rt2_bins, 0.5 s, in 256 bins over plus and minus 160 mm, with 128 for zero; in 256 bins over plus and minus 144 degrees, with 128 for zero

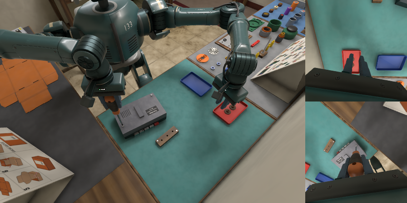R 414 -100 219, 1 0 -100, -37 -93 0, 31. L 512 285 111, 0 0 -100, -100 -9 0, 18. Base. Camera 756 -77 676, -53 18 -83, 39 92 -5

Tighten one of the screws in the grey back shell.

0 129 126 128 128 128 181 254 128 128 128 128 128 128 214 128 128 128
